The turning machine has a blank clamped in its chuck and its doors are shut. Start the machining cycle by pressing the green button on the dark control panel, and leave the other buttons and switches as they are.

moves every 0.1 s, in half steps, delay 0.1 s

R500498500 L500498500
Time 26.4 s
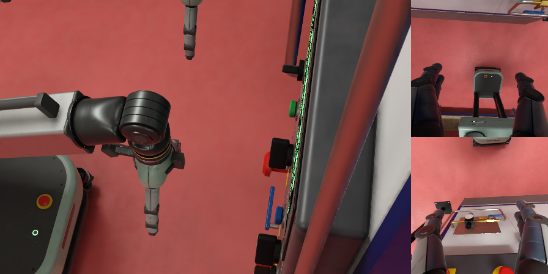C562 R470761365500600500517500599126t500425646i512574647m488574647e447709368 L484757448500600500483500401126t500575645i512426647m488426647e462707452

R505490508500498494500
R515478517501494486500
R526460532500490476500 L498498500
R539446544502488466500
R545436551501486460500
R550432555503484456500
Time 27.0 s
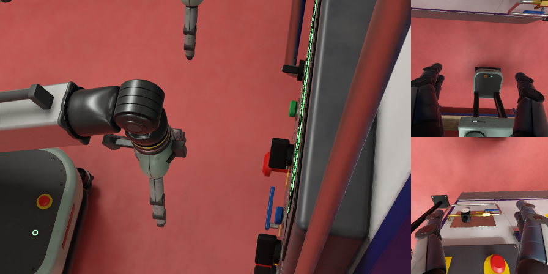C562 R475755369513599501512498599126t500425646i512574647m488574647e444704373 L484757448500600500483500401126t500575645i512426647m488426647e462707452

R552432557503482454500
R552432557503482452500
R552434555503482452500
R552434557503482452500
R552436555503482454500
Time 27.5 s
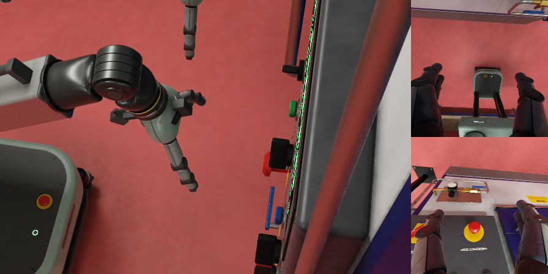C562 R486742380542591505499495600126t500425646i512574647m488574647e438698380 L484757448500600500483500401126t500575645i512426647m488426647e462707452

R552438555503482454500
R552438553503482452500
R552440555503482452500
R554442553503482452500
R554442553503482452500
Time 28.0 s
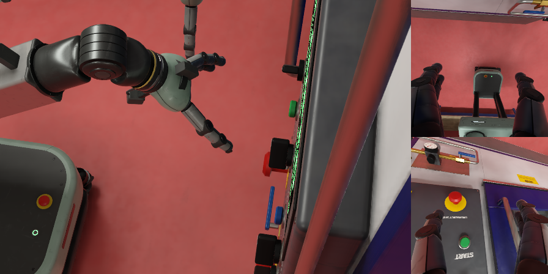C562 R497730391566574513485496599126t500425646i512574647m488574647e434698385 L484757448500600500483500401126t500575645i512426647m488426647e462707452

R551448547503484456500
R543456541501486462500
R530468528502490474500
hold
R506490506501498492500
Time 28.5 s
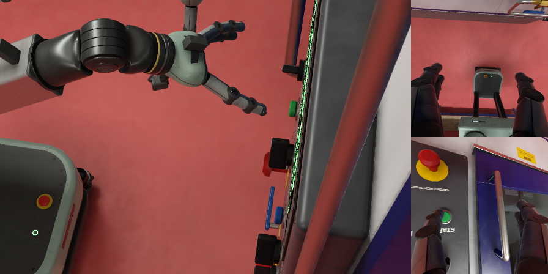C562 R506721399581555521475500597126t500425646i512574647m488574647e435700387 L484757448500600500483500401126t500575645i512426647m488426647e462707452

hold
hold
hold
hold
hold
hold
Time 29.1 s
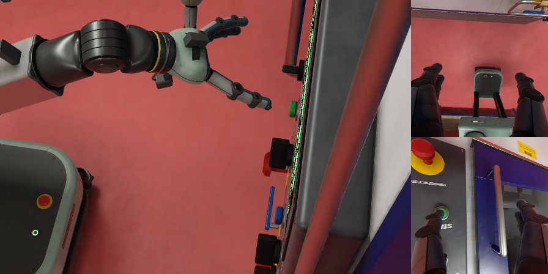C562 R507720400582553521475500597126t500425646i512574647m488574647e435700387 L484757448500600500483500401126t500575645i512426647m488426647e462707452

hold
hold
hold
R504498500
R508500499
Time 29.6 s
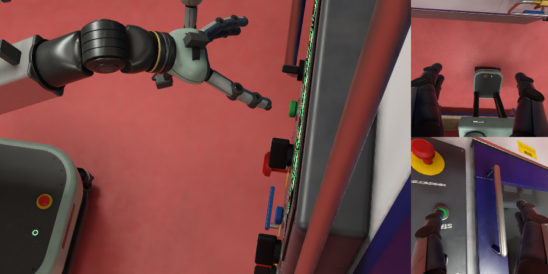C562 R507720400582553521475500597126t500425646i512574647m488574647e435700387 L484757448500600500483500401126t500575645i512426647m488426647e462707452

R512500501
R514502501
R514500499
R516500499
R516500499
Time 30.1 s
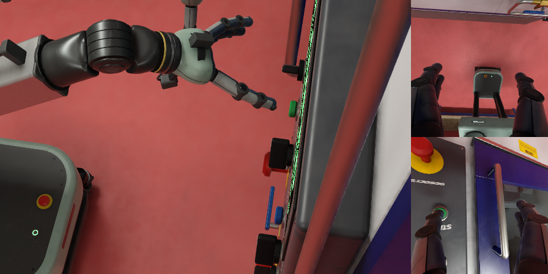C562 R509721400582553521475500597126t500425646i512574647m488574647e437700387 L484757448500600500483500401126t500575645i512426647m488426647e462707452

R514500499
R514500499
R514500497
R514498497
R512498497
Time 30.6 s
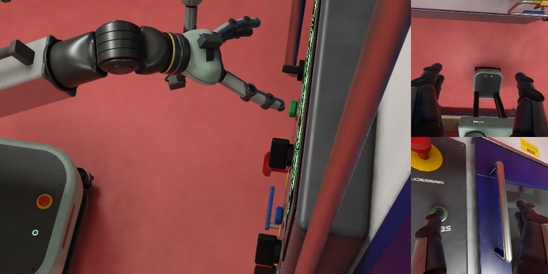C562 R512721399582553521475500597126t500425646i512574647m488574647e440701387 L484757448500600500483500401126t500575645i512426647m488426647e462707452

R512498497
R512498497
R514498497
R514498497
R500498500500500500500
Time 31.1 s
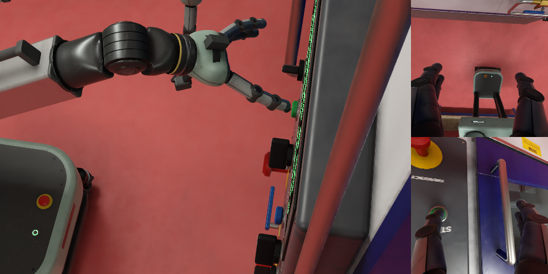C562 R514721399582553521475500597126t500426646i512574647m488574647e442700387 L484757448500600500483500401126t500575645i512426647m488426647e462707452

hold
hold
hold
Rt500498499
hold
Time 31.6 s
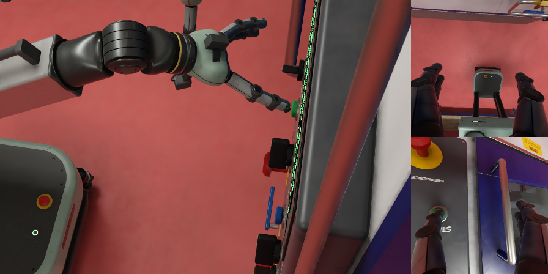C562 R514721399582553521476500597126t500426646i512574647m488574647e442700387 L484757448500600500483500401126t500575645i512426647m488426647e462707452

hold
R482498501
R460496501500496500500
R432496502
R410494504
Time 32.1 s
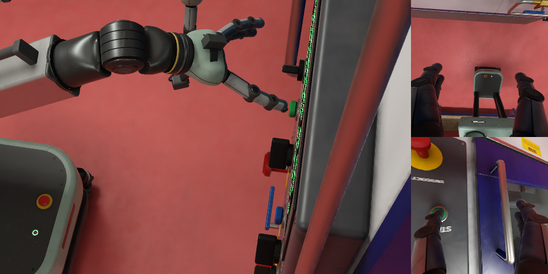C562 R511721399582553521475500597126t500424645i512574647m488574647e437700387 L484757448500600500483500401126t500575645i512426647m488426647e462707452

R398496507t500501501
R394494509502498502500
R406496508502496502500
R424496505
R450496503
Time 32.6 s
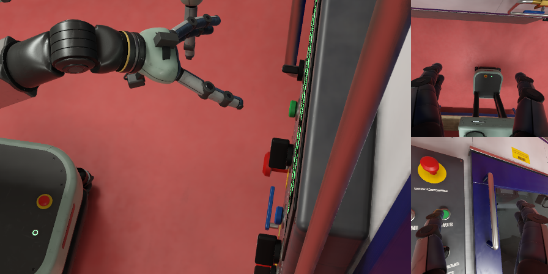C562 R492720401582553523473499596126t500425646i512574647m488574647e420701387 L484757448500600500483500401126t500575645i512426647m488426647e462707452

hold
R490498501
hold
hold
hold
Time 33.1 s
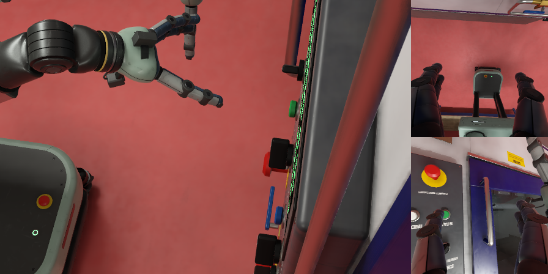C562 R488720401581553524473499596126t500425646i512574647m488574647e417701387 L484757448500600500483500401126t500575645i512426647m488426647e462707452

hold
hold
hold
hold
hold
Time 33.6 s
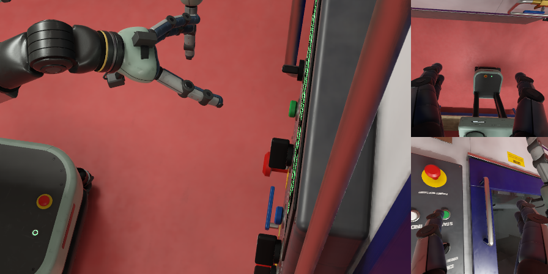C562 R488720401581553524473499596126t500425646i512574647m488574647e417701387 L484757448500600500483500401126t500575645i512426647m488426647e462707452

hold
hold
hold
hold
hold
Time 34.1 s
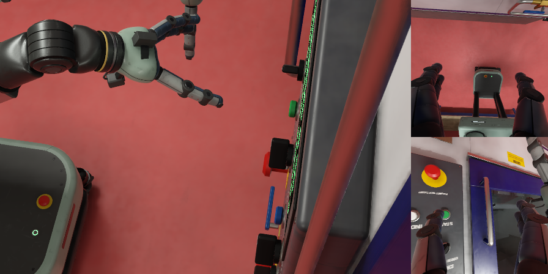C562 R488720401581553524473499596126t500425646i512574647m488574647e417701387 L484757448500600500483500401126t500575645i512426647m488426647e462707452

hold
hold
hold
hold
hold
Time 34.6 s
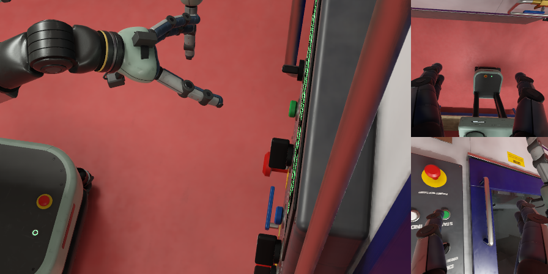C562 R488720401581553524473499596126t500425646i512574647m488574647e417701387 L484757448500600500483500401126t500575645i512426647m488426647e462707452

done
